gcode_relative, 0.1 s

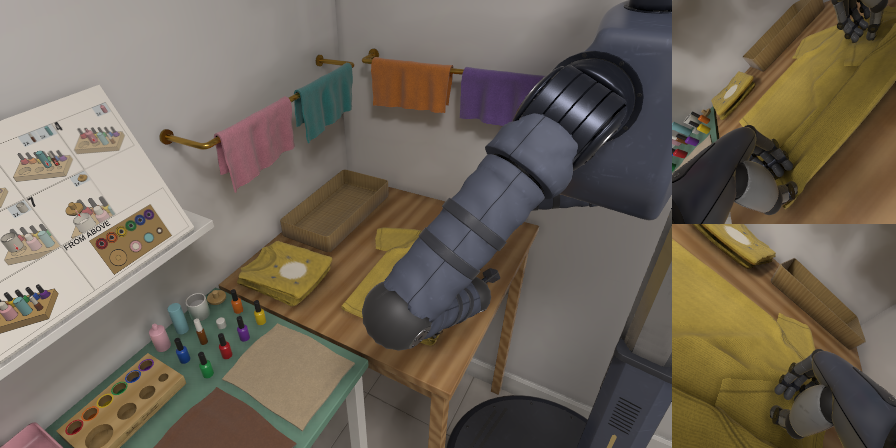R 408 -101 18, 2 0 -100, 99 14 1, 14, tips 15 32 124, 21 60 125, 5 62 125, -13 62 122, -27 64 109. L 285 169 18, 2 -1 -100, -99 12 -2, 14, tips 15 -32 124, 21 -61 125, 4 -61 125, -12 -62 122, -28 -64 109. Base. Camera -107 818 858, 58 -57 -58, -74 -67 -8

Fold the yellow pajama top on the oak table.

T1 G91 G1 X1.7 Y-0.6 Z-0.1 A0.0 B0.0 C0.0 S14.8
T1 M100 (index) -0.1 1.4 -0.2
T2 G91 G1 X2.0 Y0.7 Z0.0 A0.0 B0.0 C0.0 S15.5
